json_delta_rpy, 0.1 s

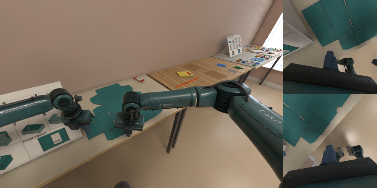R 434 2 79, 13 12 -98, -19 -97 -14, 0. L 478 188 80, 7 -16 -98, -21 -97 14, 0. Base. Camera 116 -12 526, 81 -12 -58, -14 -99 0

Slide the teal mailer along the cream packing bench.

{"base": {"forward": 5.7, "left": -12.1, "turn_left": 1.0}}
